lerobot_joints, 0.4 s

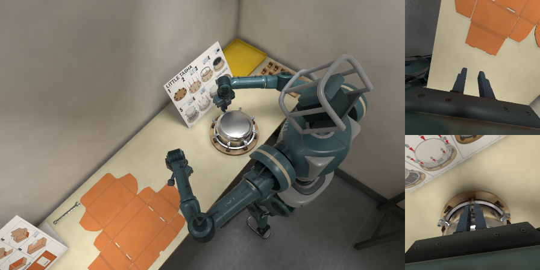R joints 66 2 -68 65 59 -97 63, 518 14 105, 0 -1 -100, -12 -99 1, 10. L joints 78 92 -85 115 87 -84 131, 339 441 166, 0 1 -100, 95 30 0, 26. Torso joints 473. Base. Camera -118 605 1381, 40 -27 -88, -65 -76 -6
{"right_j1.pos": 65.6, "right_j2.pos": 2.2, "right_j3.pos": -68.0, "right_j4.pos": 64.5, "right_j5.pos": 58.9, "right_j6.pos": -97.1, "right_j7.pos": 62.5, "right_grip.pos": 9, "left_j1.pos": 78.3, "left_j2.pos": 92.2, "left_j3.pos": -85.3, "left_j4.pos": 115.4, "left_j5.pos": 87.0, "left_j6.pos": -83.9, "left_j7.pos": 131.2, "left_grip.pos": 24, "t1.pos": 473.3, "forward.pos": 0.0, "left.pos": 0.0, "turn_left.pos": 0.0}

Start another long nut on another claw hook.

{"right_j1.pos": 61.8, "right_j2.pos": 0.4, "right_j3.pos": -61.2, "right_j4.pos": 64.5, "right_j5.pos": 51.7, "right_j6.pos": -100.4, "right_j7.pos": 115.1, "right_grip.pos": 0, "left_j1.pos": 78.3, "left_j2.pos": 92.1, "left_j3.pos": -85.3, "left_j4.pos": 115.4, "left_j5.pos": 86.9, "left_j6.pos": -83.8, "left_j7.pos": 131.2, "left_grip.pos": 24, "t1.pos": 473.5, "forward.pos": 0.0, "left.pos": 0.1, "turn_left.pos": 0.0}
